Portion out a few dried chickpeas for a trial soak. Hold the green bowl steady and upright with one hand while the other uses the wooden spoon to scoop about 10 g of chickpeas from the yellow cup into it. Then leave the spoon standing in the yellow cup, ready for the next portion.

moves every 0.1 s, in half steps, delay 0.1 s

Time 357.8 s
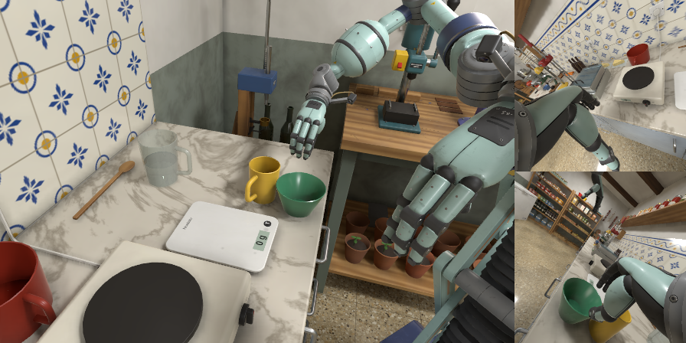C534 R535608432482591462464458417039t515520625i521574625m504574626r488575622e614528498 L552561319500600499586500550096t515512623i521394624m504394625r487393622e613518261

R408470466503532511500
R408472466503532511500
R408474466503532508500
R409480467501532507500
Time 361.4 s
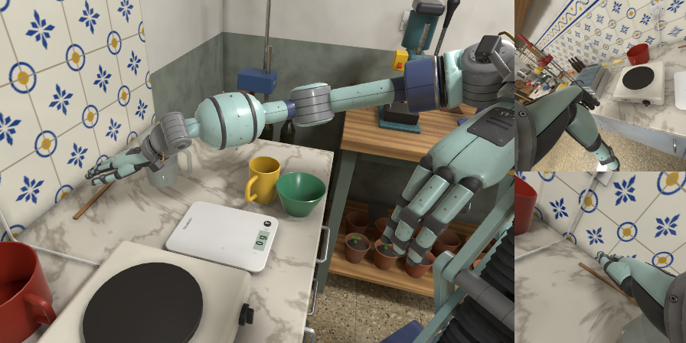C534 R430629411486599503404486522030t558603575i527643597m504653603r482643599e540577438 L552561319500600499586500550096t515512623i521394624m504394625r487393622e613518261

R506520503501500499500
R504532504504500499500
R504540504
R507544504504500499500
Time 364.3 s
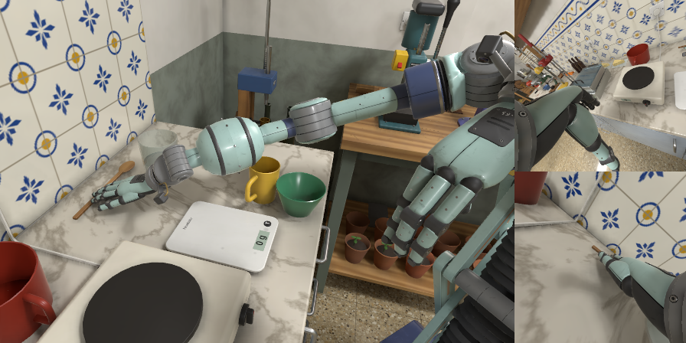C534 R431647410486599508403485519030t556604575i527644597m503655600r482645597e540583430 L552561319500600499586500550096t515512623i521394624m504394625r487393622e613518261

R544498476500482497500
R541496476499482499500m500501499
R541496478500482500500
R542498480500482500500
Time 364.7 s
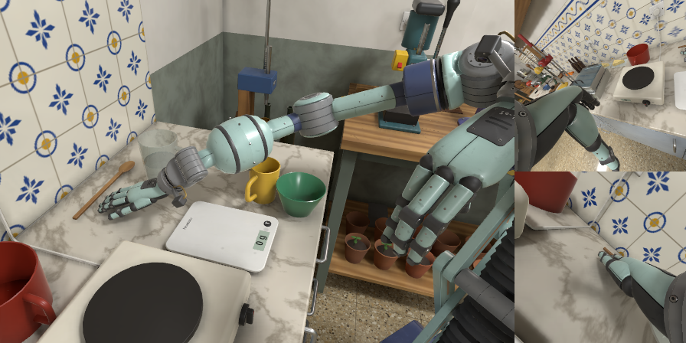C534 R438647405486599506401486506029t556604575i527644597m505652603r482645597e544584441 L552561319500600499586500550096t515512623i521394624m504394625r487393622e613518261

R544498484499480499500
R545498485499480499500
R547498490500478500500
R547498492500476500500
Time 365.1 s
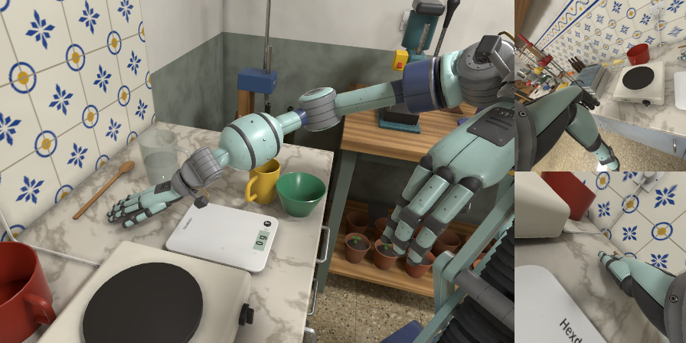C534 R447647400485599504401486492029t556604575i527644597m505653602r482645597e547584449 L552561319500600499586500550096t515512623i521394624m504394625r487393622e613518261

R545498494500476500500
R545500494499478499500
R541500495499480499500
R533498498500486500500
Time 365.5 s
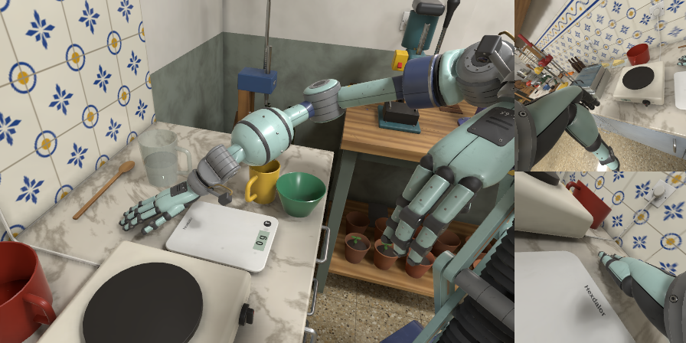C534 R457647398485599501405486474029t556604575i527644597m505653602r482645597e551582458 L552561319500600499586500550096t515512623i521394624m504394625r487393622e613518261

R518498501500492500500
R508494500
R501474501
R501452501
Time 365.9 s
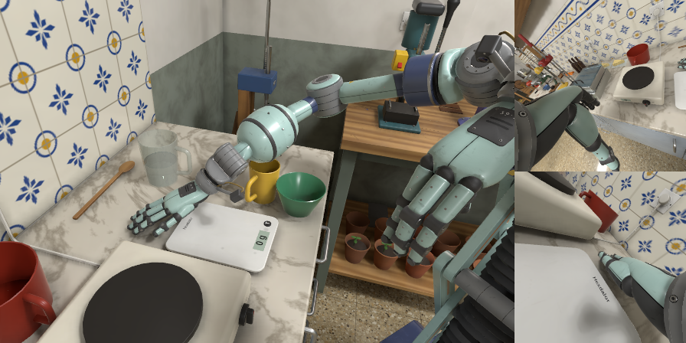C534 R461647398485599500407486467029t556604575i527644597m505653602r482645597e553580461 L552561319500600499586500550096t515512623i521394624m504394625r487393622e613518261

R503440503
R506440503
R504440501
R503448500
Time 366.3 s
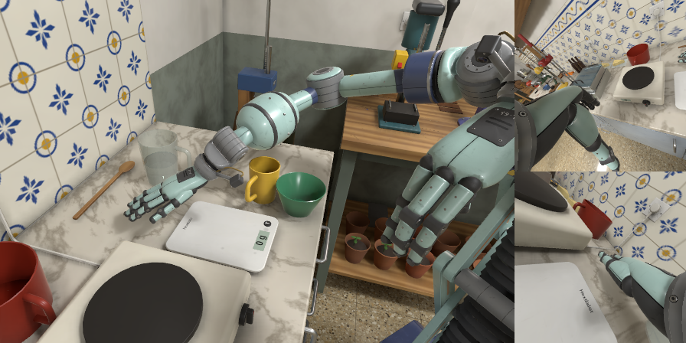C534 R460636398485599500407486467029t556604575i527644597m505653602r482645597e553576464 L552561319500600499586500550096t515512623i521394624m504394625r487393622e613518261

R501466501
hold
hold
hold
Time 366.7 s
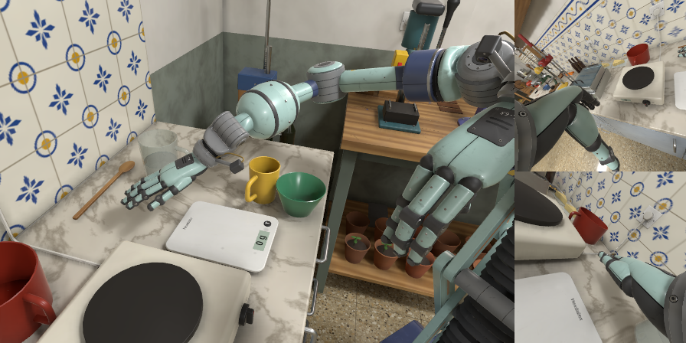C534 R460629398485599500407486467029t556604575i527644597m505653602r482645597e552573465 L552561319500600499586500550096t515512623i521394624m504394625r487393622e613518261

hold
Re486506478
Re481494479
Re480486480
Re481490479
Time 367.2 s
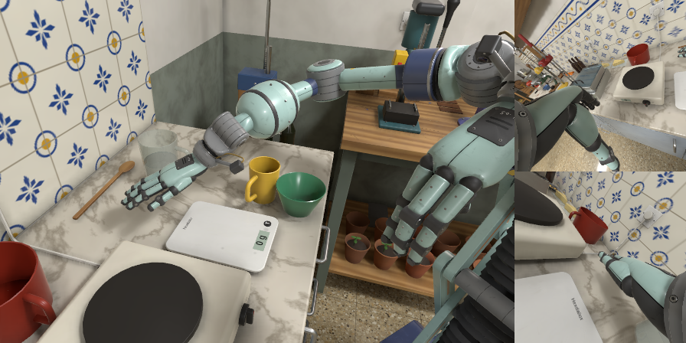C534 R460629398485599500407486467029t556604575i527644597m505653602r482645597e552571465 L552561319500600499586500550096t515512623i521394624m504394625r487393622e613518261

Re480490478 L503498503
R504498501e480490478
Re480490478
Re479488476
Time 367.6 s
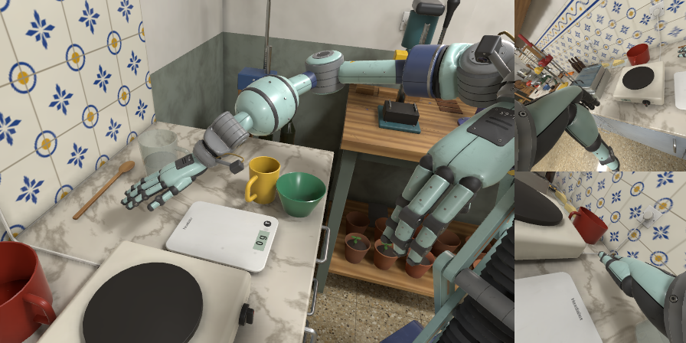C534 R460629398485599500407486467029t556604575i527644597m505653602r482645597e550566466 L552561319500600499586500550096t515512623i521394624m504394625r487393622e613518261

Re479486476
hold
hold
hold
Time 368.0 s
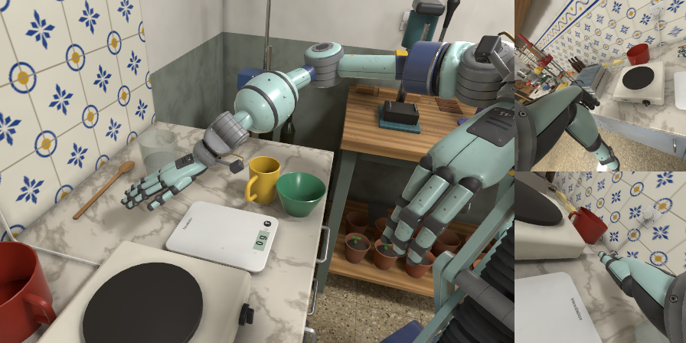C534 R460628398485599500407486467029t556604575i527644597m505653602r482645597e549562465 L552561319500600499586500550096t515512623i521394624m504394625r487393622e613518261

hold
R489496506499508499500
R470492510499516496500
R456488513497522494500
R448486516496528493500
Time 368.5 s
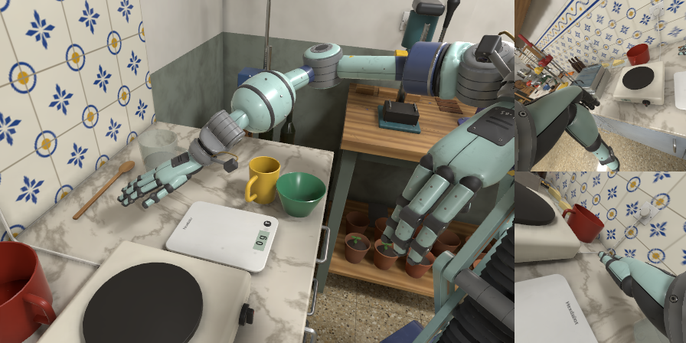C534 R457628399486599500405487473029t556604575i527644597m505653602r482645597e548562463 L552561320500600499586500550096t515512623i521394624m504394625r487393622e613518261

R444484520496530493500
R444484523497528494500
R444486526497528497500
R445488530499528499500
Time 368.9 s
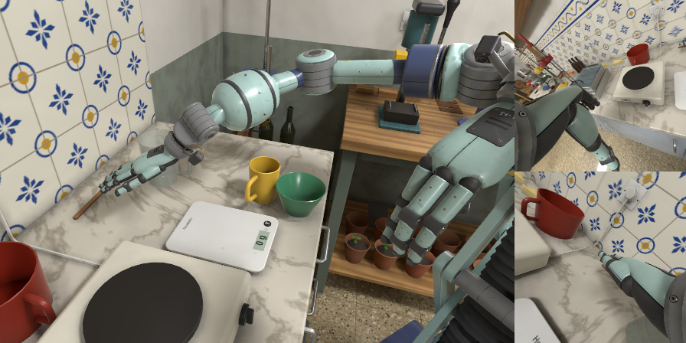C534 R444625403492600500401492494029t556604575i527644597m505653602r482645597e542563454 L552561319500600499586500550096t515512623i521394624m504394625r487393622e613518261

R444488534500528500500
R447490534500526500500
R459492530501520501500
R473494524501516501500
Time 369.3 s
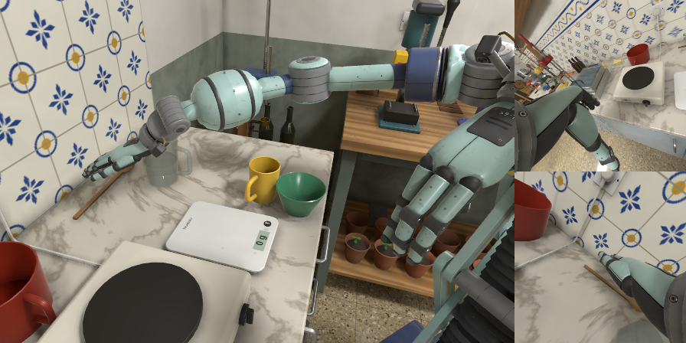C534 R430623410494600500401494515029t556604575i527644597m505653602r482645597e536564440 L552561319500600499586500550096t515512623i521394624m504394625r487393622e613518261

R490494516501510501500
hold
hold
hold
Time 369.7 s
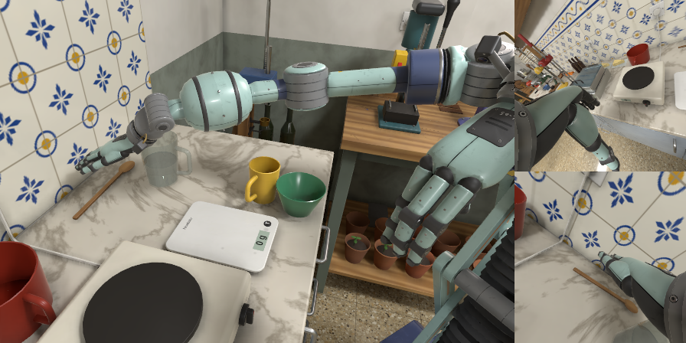C534 R425623413494600501403494522029t556604575i527644597m505653602r482645597e534563431 L552561319500600499586500550096t515512623i521394624m504394625r487393622e613518261

R513504501e492506453 L503506503e497518497
R513518501e491522452 L503522503e497534497
R511532500e491540452 L501538501e497550497
R514548500e492552451 L501548501e497560497
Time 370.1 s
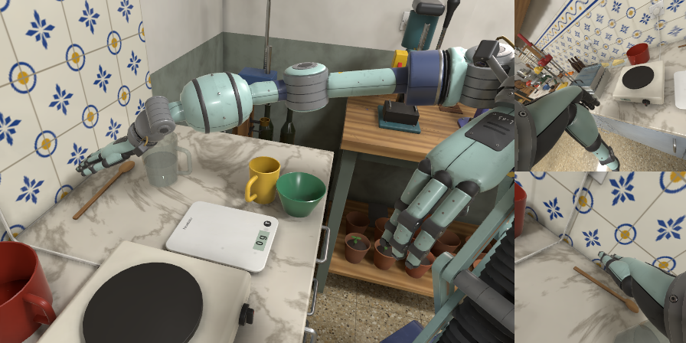C534 R425625413494600502403493522029t556604575i527644597m505653602r482645597e534565431 L552563320500600499586500550096t515512623i521394624m504394625r487393622e613520261

R513546501e492554451 L503548503e496560496
R514538500e492548453 L504540501e497552497
R514534500e494544455 L504538501e499550496
R514526500e494542460 L504530501e499548499
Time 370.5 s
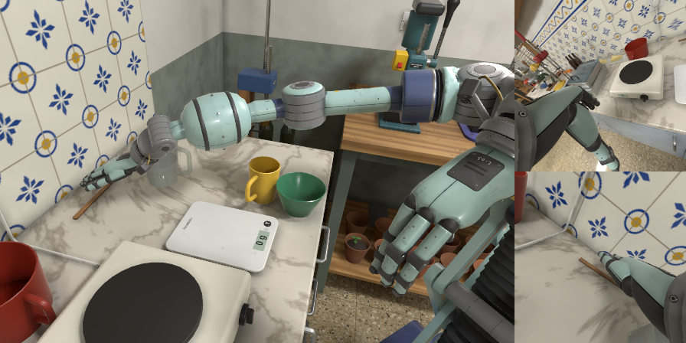C534 R425636413494600502403494522029t556604575i527644597m505653602r482645597e534575430 L552574319500600499586500550096t515512623i521394624m504394625r487393622e613530260

R516514501e493532465 L503518503e499538499
hold
hold
hold
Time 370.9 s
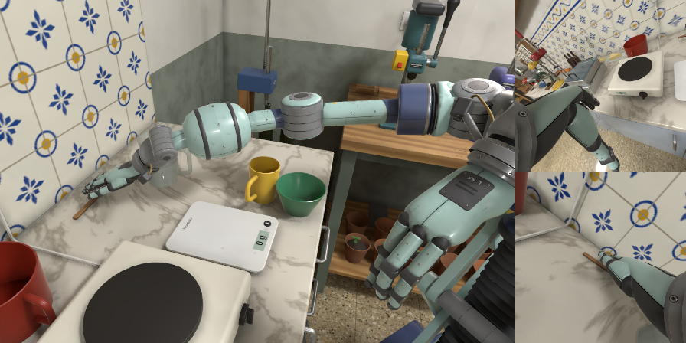C534 R425641413494600502403493522029t556604575i527644597m505653602r482645597e534580431 L552579319500600499586500550096t515512623i521394624m504394625r487393622e613536261

hold
hold
hold
Re493514456
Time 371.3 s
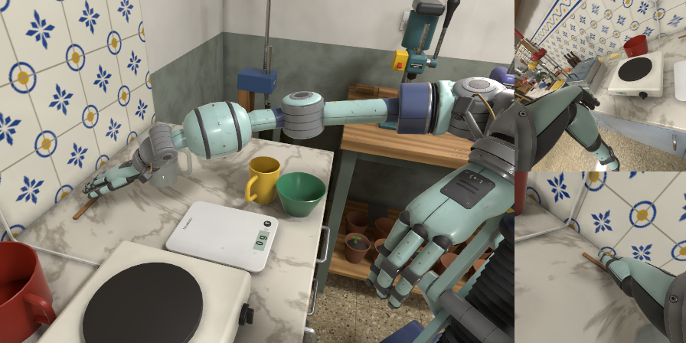C534 R425640413494600502403493522029t556604575i527644597m505653602r482645597e534580431 L552579319500600499586500550096t515512623i521394624m504394625r487393622e613535261

hold
Re495520453
hold
Re495516453
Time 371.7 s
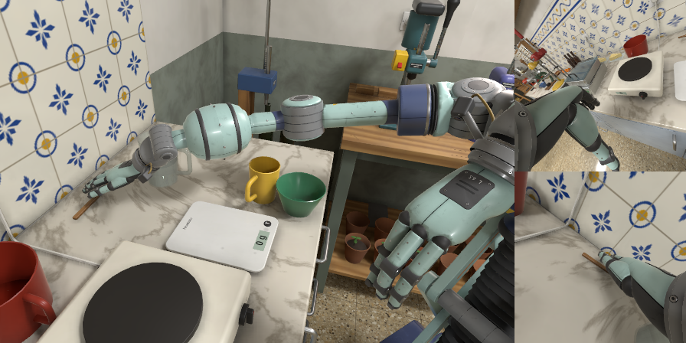C534 R425640413493600502403493522029t556604575i527644597m505653602r482645597e534583431 L552579319500600499586500550096t515512623i521394624m504394625r487393622e613535261

hold
Re492512451
hold
R514502500e494508449
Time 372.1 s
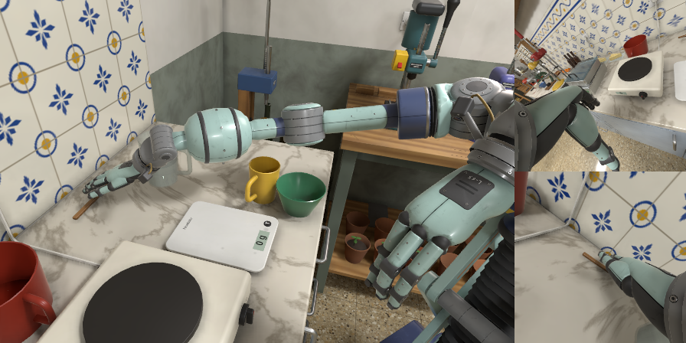C534 R425640413493600502403493522029t556604575i527644597m505653602r482645597e535586430 L552579319500600499586500550096t515512623i521394624m504394625r487393622e613535261

Re494506449
R514504503
R513508501
R513514501
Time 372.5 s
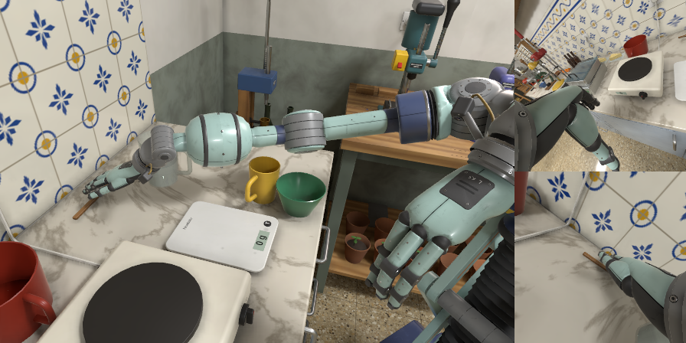C534 R425641413494600502403494522029t556604575i527644597m505653602r482645597e535590427 L552579319500600499586500550096t515512623i521394624m504394625r487393622e613536261

R514518500
R514518500
R516518498
R518512498
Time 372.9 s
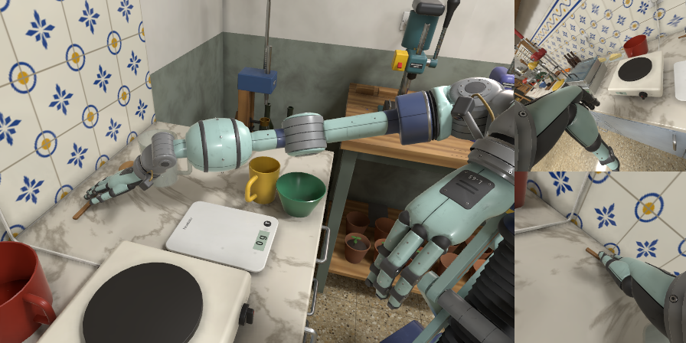C534 R425645413494600502403493522029t556604575i527644597m505653602r482645597e535590425 L552579319500600499586500550096t515512623i521394624m504394625r487393622e613536261

R518506501
R517502503 L503498503
R518502496499498499500r500499501
R525502488499496499500i500499501m501498503e501510479
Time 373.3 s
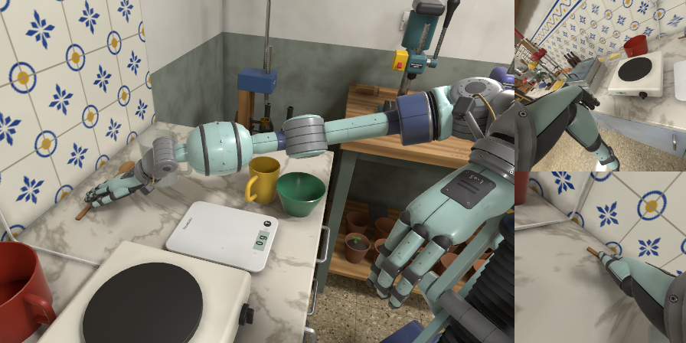C534 R425647412492600502403492522030t556604575i527644596m504655600r482646597e535591425 L552579319500600499586500550096t515512623i521394624m504394625r487393622e613536261

R534500483499494499500m501497504r500499501e506520491
R537500480499492499500m501496505
R535498478499490499500m501497504
R535500478499490499500m501496504
